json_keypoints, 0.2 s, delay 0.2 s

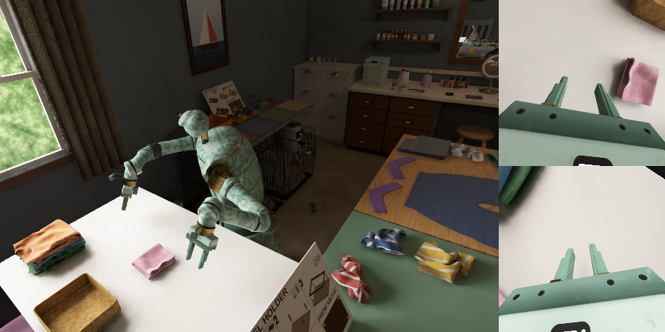R 617 107 66, 41 12 -90, 1 -99 -13, 29. L 313 607 96, 42 17 -89, 62 -77 15, 51. Base. Camera 272 1422 920, -20 -85 -49, -96 26 -6
{"right": {"points": [567.6, 92.4, 174.5, 616.4, 131.4, 69.2, 616.8, 83.3, 62.7]}, "left": {"points": [262.1, 586.7, 202.9, 335.1, 579.7, 101.4, 290.9, 634.8, 90.9]}, "base": [0.0, 0.0, 0.000]}

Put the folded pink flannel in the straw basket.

{"right": {"points": [567.1, 92.3, 174.8, 616.1, 131.3, 69.5, 616.4, 83.1, 63.1]}, "left": {"points": [255.4, 590.0, 202.8, 328.5, 583.5, 101.4, 284.0, 638.3, 90.9]}, "base": [0.0, 0.0, -0.010]}
